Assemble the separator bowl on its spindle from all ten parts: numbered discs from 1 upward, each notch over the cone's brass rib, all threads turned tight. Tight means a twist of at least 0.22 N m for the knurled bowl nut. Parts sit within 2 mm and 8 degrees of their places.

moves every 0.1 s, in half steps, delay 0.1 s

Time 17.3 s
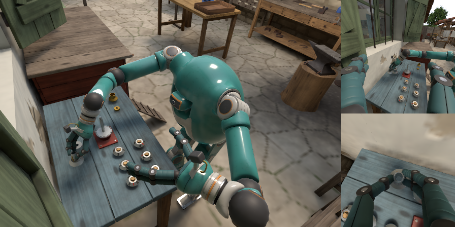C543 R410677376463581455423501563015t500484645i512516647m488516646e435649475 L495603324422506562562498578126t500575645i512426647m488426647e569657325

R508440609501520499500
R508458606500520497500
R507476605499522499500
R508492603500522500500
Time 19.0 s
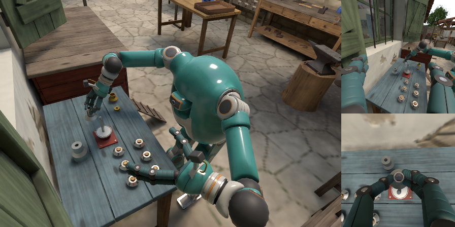C543 R416663423451581468447501585015t500484645i512516647m488516646e428645508 L495603325422507562562498578126t500575645i512426647m488426647e569657325

R538506518508500497500e497466506
R530508515506500497500e499468507
R517512508e500478508
R507514501e501488507
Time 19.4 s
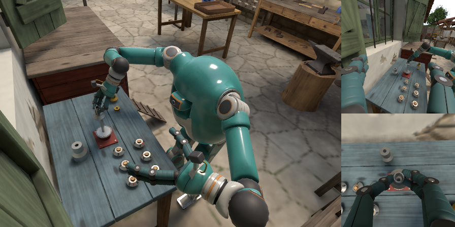C543 R423664427452583473448498585015t500484645i512516647m488516646e427638510 L495603324422507562562498578126t500575645i512426647m488426647e569657325

R503522500e501502504
R500530500
R500538500
R500542500
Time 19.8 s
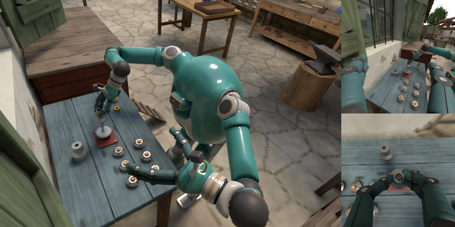C543 R424670427452584473448498585015t500484645i512516647m488516646e428638511 L495603325422507562562498578126t500575645i512426647m488426647e569657325

R500548500
R500556500
R500558500
R501556499
